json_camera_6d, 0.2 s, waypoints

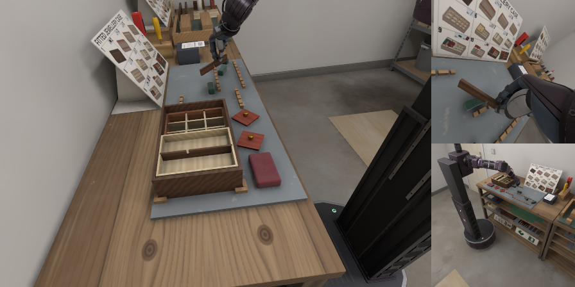R 10 -304 793, 8 70 71, -61 -53 59, 2, tips 12 32 105, 20 45 106, 6 47 106, -8 34 52, -18 33 47. Base. Camera 1319, -7 -73 -68
{"arm": {"position": [0.010, -0.304, 0.793], "rotation": [-0.791, 0.477, -0.382, -0.607, -0.534, 0.589], "gripper": 0.002, "thumb": [0.012, 0.032, 0.105], "index": [0.020, 0.045, 0.106], "middle": [0.006, 0.047, 0.106], "ring": [-0.008, 0.034, 0.052], "little": [-0.018, 0.033, 0.047]}, "base": [0.000, 0.000, 0.000]}

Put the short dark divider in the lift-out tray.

{"arm": {"position": [-0.005, -0.259, 0.747], "rotation": [-0.680, 0.555, -0.478, -0.729, -0.445, 0.521], "gripper": 0.000, "thumb": [0.012, 0.037, 0.103], "index": [0.019, 0.042, 0.105], "middle": [0.005, 0.044, 0.104], "ring": [-0.008, 0.034, 0.052], "little": [-0.018, 0.033, 0.047]}, "base": [0.000, 0.000, 0.000]}
